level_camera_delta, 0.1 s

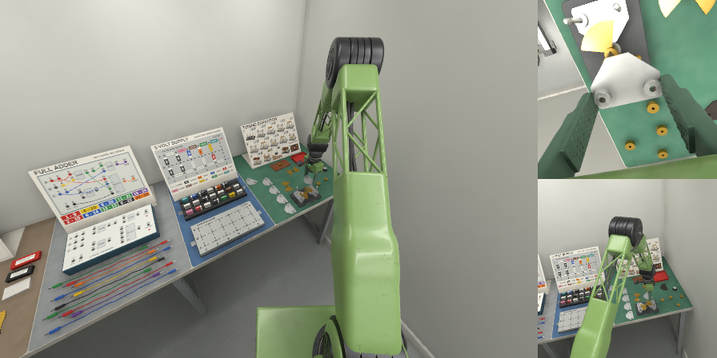R 239 791 836, 0 100 0, -48 0 88, 68. Base. Head -1 44. Camera 919, 0 69 72, 100 0 0

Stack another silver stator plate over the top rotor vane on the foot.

R526505498500500500490 E499500
